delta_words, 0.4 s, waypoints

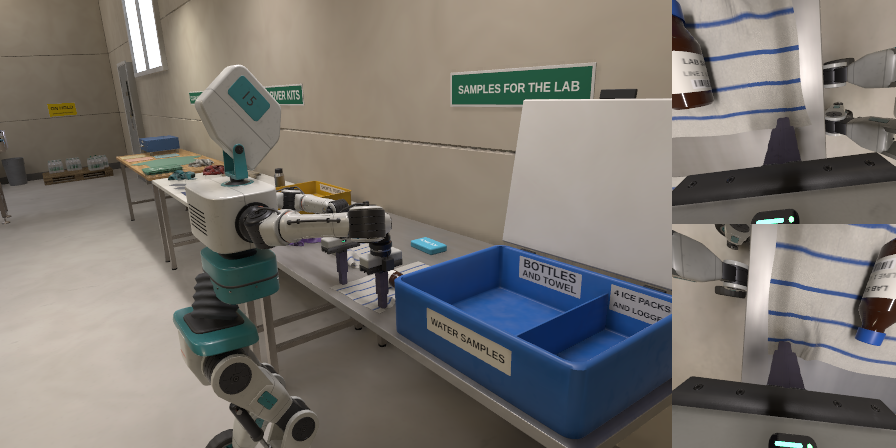R 100 668 1379, -1 100 0, 85 1 53, 0. L -20 667 1577, 0 100 0, -85 0 -53, 0. Base. Camera 687, -2 28 96, 100 7 0

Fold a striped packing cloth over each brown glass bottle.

R right 1 up 4 away 2 open 1 L right 2 up 4 tipaway 0 open 2 B500500500
